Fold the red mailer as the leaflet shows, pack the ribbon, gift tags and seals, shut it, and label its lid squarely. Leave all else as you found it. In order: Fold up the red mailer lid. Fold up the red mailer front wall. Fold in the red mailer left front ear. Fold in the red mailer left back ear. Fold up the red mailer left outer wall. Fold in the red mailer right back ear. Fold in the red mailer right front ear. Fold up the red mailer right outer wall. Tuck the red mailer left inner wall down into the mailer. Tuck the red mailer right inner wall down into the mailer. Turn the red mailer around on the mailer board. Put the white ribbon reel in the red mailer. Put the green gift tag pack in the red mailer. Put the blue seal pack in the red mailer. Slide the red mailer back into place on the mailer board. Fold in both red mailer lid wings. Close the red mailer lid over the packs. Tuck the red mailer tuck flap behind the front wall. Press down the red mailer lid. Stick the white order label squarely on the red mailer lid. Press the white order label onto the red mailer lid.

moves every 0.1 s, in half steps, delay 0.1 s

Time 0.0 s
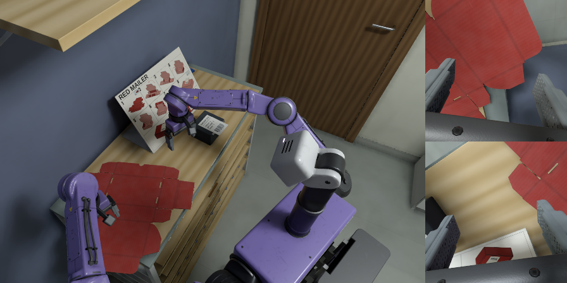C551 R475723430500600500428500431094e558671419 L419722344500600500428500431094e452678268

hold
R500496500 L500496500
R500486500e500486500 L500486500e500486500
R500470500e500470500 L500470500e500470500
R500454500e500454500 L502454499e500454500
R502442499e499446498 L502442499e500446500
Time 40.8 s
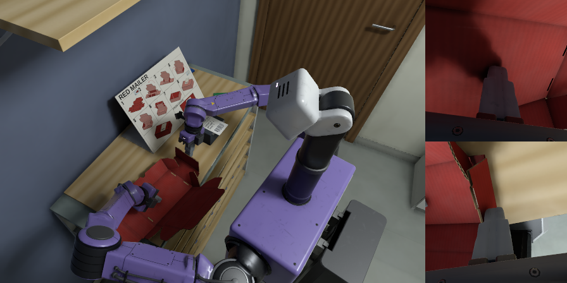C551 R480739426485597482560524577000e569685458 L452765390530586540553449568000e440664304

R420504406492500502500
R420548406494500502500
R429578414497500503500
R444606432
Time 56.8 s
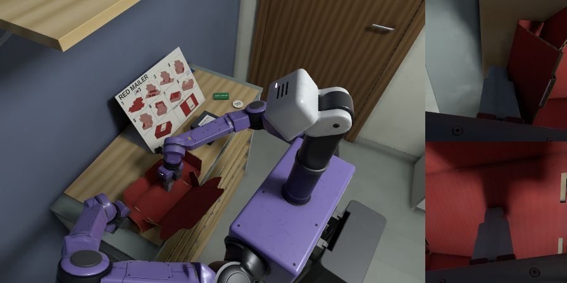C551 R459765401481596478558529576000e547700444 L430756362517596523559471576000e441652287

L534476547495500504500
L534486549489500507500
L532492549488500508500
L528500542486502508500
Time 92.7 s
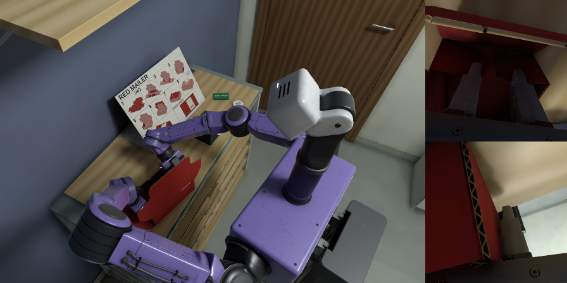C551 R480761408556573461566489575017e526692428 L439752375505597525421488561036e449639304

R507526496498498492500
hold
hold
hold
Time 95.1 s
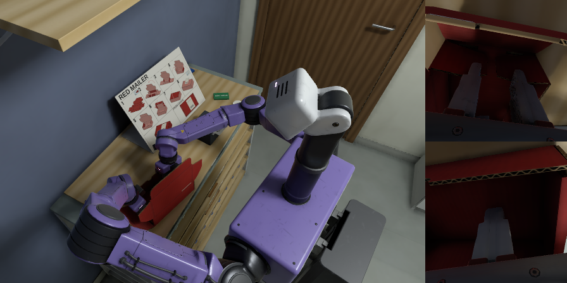C551 R462762401498597475565521573000e542695443 L439751374510598519424496565038e448640305

R502538501 L495424495484512502500e525456501
R504532501 L489402484493524504500e523452469
R504528501 L475408468504550501500e505474434
L460434453512576497500
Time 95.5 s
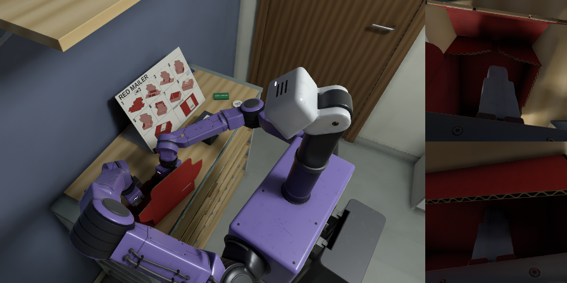C551 R462765402496597474564522573000e541696442 L438737372510599512433498574000e452633301

L445466442515594496500
L439486438515600496500
L439502436516600498500
L442514441516600498500
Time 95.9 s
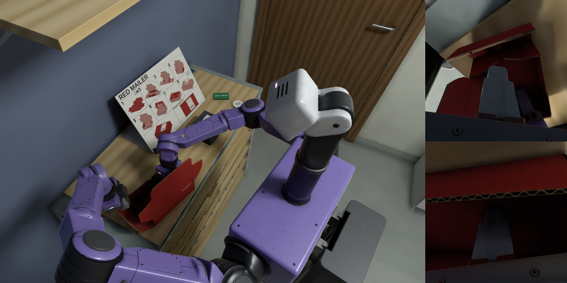C551 R462765402496597475564522573000e542696443 L430732363519597513476492597000e449637290

L452536453518600497500
L460556467517600495500
L475576484517598495500
L485584500517592495500
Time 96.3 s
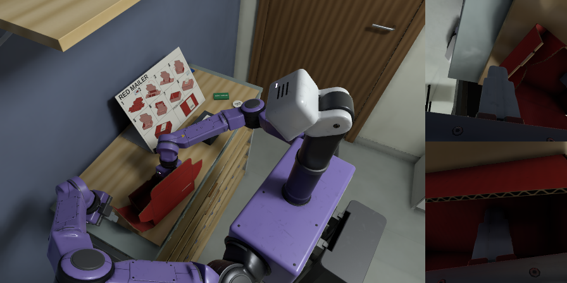C551 R462765402496597475564522573000e542697443 L422738355528596509533481592000e444646285

L508590523517564495500
L523586539516534491500e484554540
L525560537
L512532522507502496500
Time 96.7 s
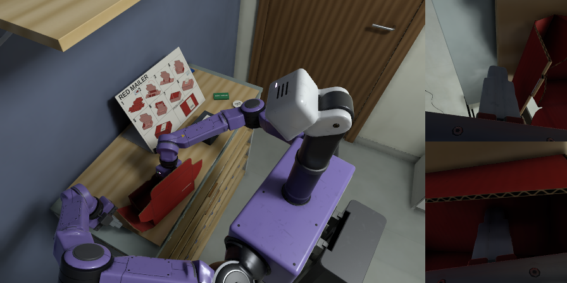C551 R462765402496597475564522573000e542696443 L424752358535594508562471573000e440656291

hold
hold
hold
hold
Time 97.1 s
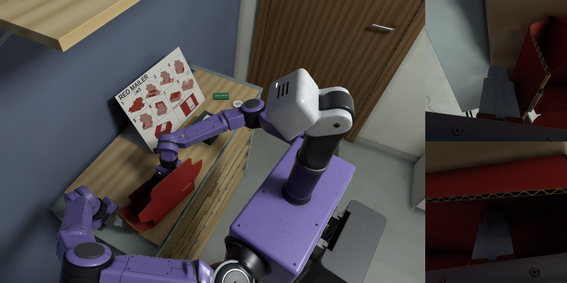C551 R462765402496597475564522573000e542696442 L425754359535593510562469572000e440659293

hold
hold
L499502502
hold
hold
L497502503
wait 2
L506502515501500498500
L513502525505502495500
L516496529
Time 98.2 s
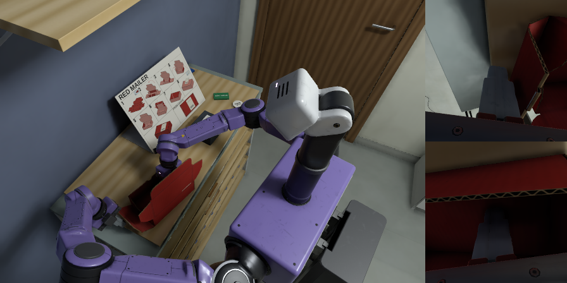C551 R462765402496597475564522573000e542696442 L426754360536593510562468572000e440659293

L513492523505502495510
L512484522507500494508
L516484522511500489512
L518488526519500485500
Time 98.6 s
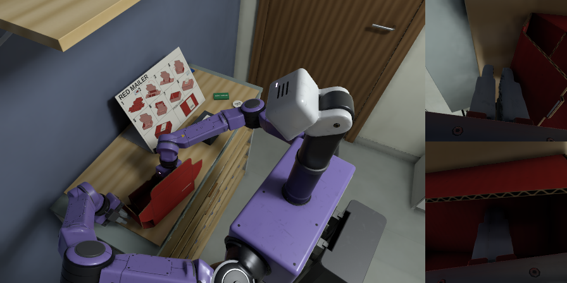C551 R462765402496597475564522573000e542696442 L429752364539591513562464570009e440659293

L520494528520500482515
L519498530518500483500
L521498532515500486511
L521500532
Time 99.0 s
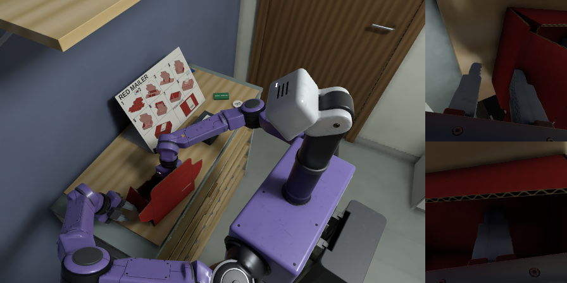C551 R462765402496597475564522573000e542696442 L433751368547585523557451565047e439663291

L524500533503500497500
L524502535
L526504534498500501500
L521512532497500503497
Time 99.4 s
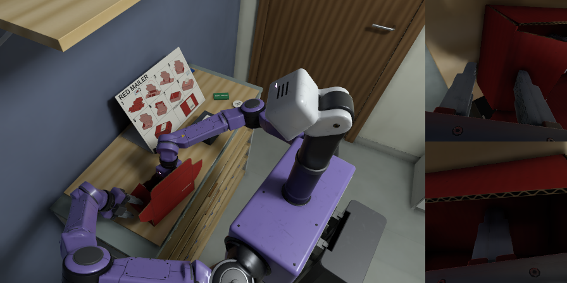C551 R462765402496597475564522573000e542696442 L437750373549583525556448564047e439663294

L518518526491500506500
L512526520481500515505
L508530514471500524508
L503532510466500528500
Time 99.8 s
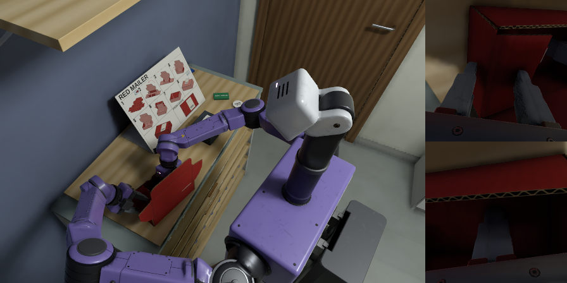C551 R462765402496597475564522573000e542696442 L440753377545587520559455567052e440661300

L500534508466500528500
L497534503466500528500e527472578
L494534502466500528495
L491530496468500527500
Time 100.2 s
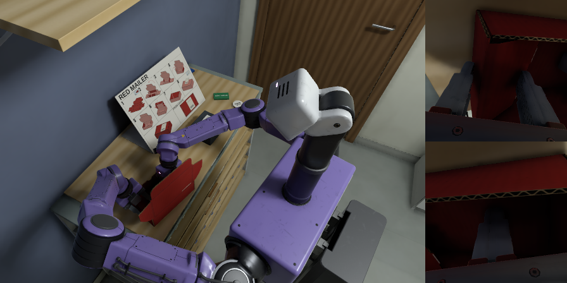C551 R462765402496597475564522573000e542697442 L441758378529596501565479574052e444657313

L488522495471500524489
L485518490477500521500
L487514491481500515490
L487508489487500512500
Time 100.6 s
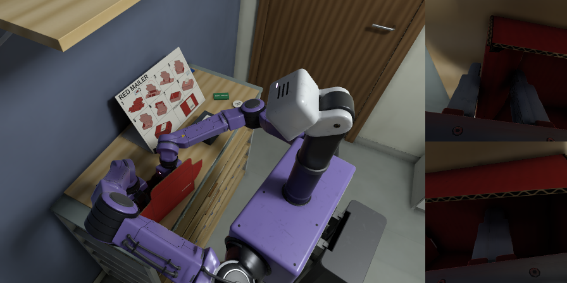C551 R462765402495597475564522573000e542697442 L440761376516598487566499575037e448655321

L490504492489500507490
L487502491491500506490
L487502491489500507490
L490502492489500507490
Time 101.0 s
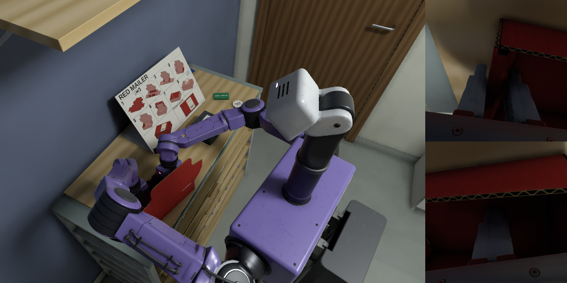C551 R462765402495597475564522573000e542697442 L438761375511598483566506575023e449654323

L492504494491500505490
L493504496495500504490
L493504498496500501490
L496504499496500501491
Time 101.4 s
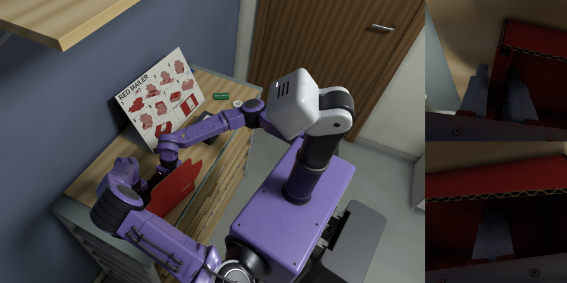C551 R462765402495597475564522573000e542697442 L438760374509598480566509575018e450653323

L499506502496500501493
hold
hold
hold
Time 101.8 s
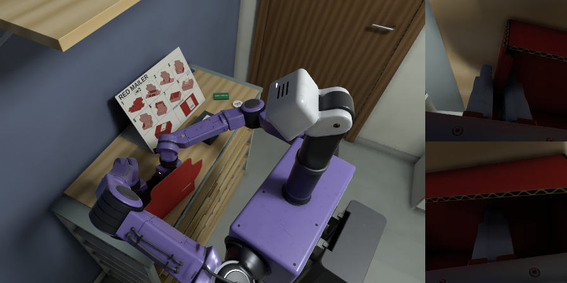C551 R462765402496597475564522573000e542696443 L437760374509598480566509575014e450653323

L500506500494500500510
L506508498490498494500
L517506487473496476500
L527500476454494454500
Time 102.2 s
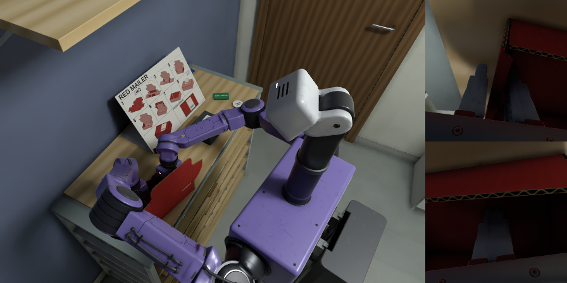C551 R462765402496597475564522573000e542696443 L438761374510597479566509575024e450654324

L536492465443492437500
L542490466442490433490
L533498478460492451500
L520510488478496473500
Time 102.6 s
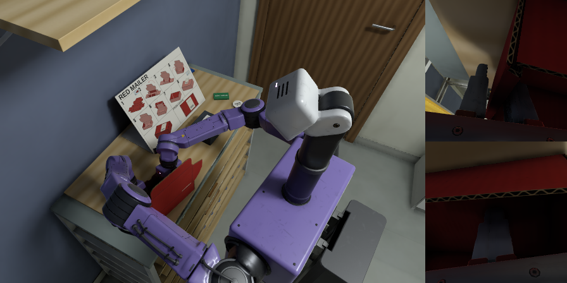C551 R462765401496597475564522573000e542696443 L444759368542577452565511575016e454671335

L511524493
L507532496497502497497
L504534499
L502534499498502501510
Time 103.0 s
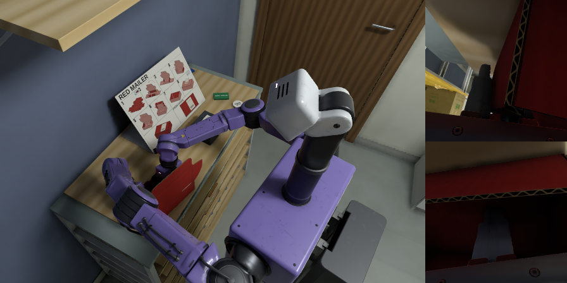C551 R462765401496597475564522573000e542696442 L446760367549571449565510575017e454675336

hold
hold
hold
L505520496
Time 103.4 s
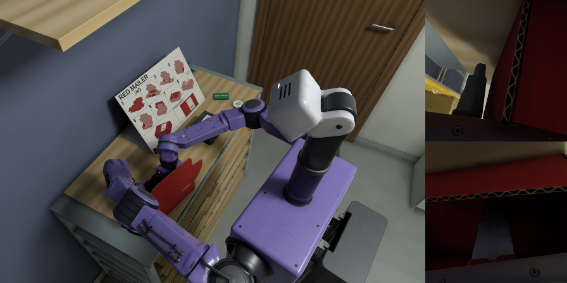C551 R462765401495597476564522573000e542697442 L445762367546574451564510576027e454675335

L505520496492504492491
hold
hold
hold
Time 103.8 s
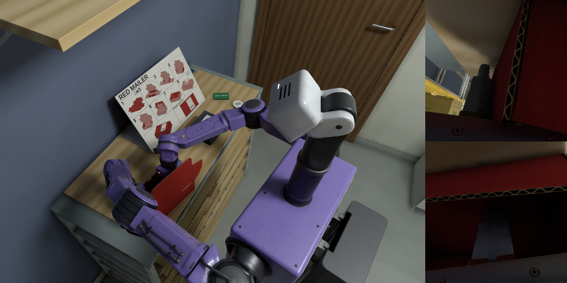C551 R462765401495597476564522573000e542697442 L445762367546575452564510576018e454675335

hold
L507500494491502490506
L505482495495502491508
L491458505514504505500
L474438519535506523500e477388446
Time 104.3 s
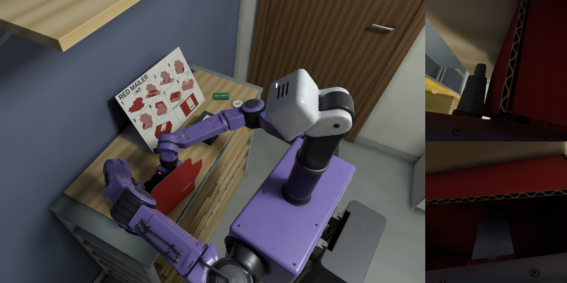C551 R462765401496597475564522573000e542697443 L446761367547573451564509576026e453674335

L459418532553504542500e478356419
R505524503 L459412538556502547500
R505514503 L466416536549502543500
R503494503 L472430520536500534500
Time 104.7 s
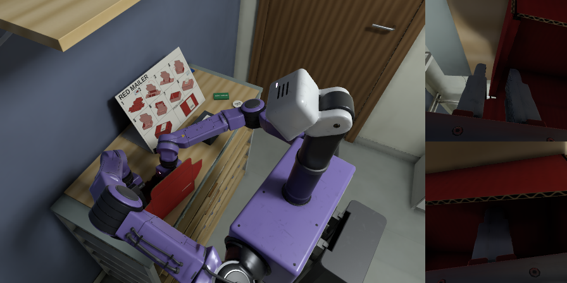C551 R462765401496597475564522573000e542696443 L439745372524595478565501576026e450648319

R500450508 L463448477528500519500
R496406516499498498500 L446462430527498509510
R485392521502482501500 L434470396529498500500
R478414518505464503500 L430476380531498498500e490490341
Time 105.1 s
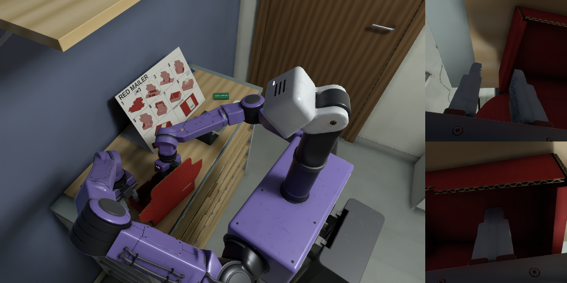C551 R461753404497597475563522575000e542690445 L431737365516599495565493576036e448639300

R477448513508442506500 L429478378531498498500e499502345
R478472512510428508500 L431480384529498498500
R485486512511418509500e471474479 L439480398527498499500
R486492510513416509534 L450484416520498499500
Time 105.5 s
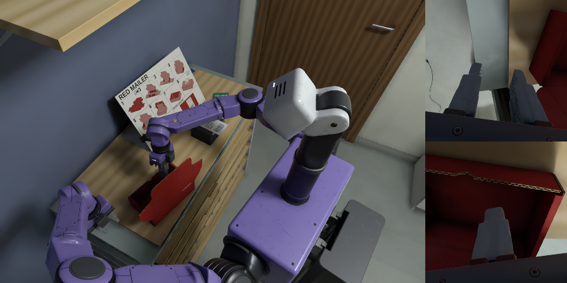C551 R458746406501598479535519592000e538684443 L420734347517598512564480574036e448640279

R488492509513414509500 L468490444512498499500
R486490508513414511500 L484496471
R482492511511414511500 L496500493500500500500
R479494514511416511500
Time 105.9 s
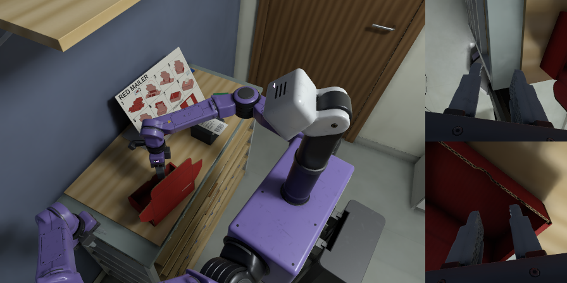C551 R455744408504599489478511597034e532678438 L415732338517597520563474573036e450644265

R477496513511416509500 L501500502
R478500512511418509500
R478508510510428508500
R480518510508444506500
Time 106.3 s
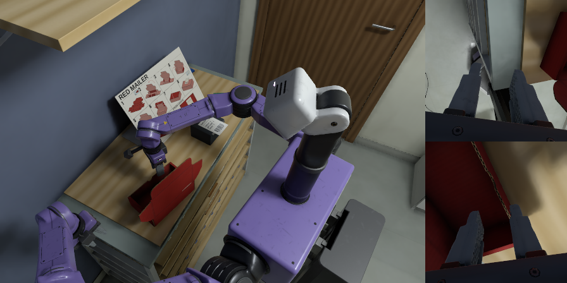C551 R451744410502600497435503576034e529675435 L415732338517597519563474573036e450644265

R486518508505466505500
hold
hold
hold
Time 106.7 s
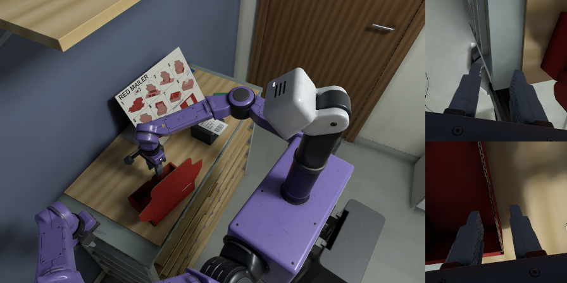C551 R449746411500600500424500565034e528676434 L415732338517597519563474573036e450644265

hold
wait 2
R503498497 L502498499
L503498497
hold
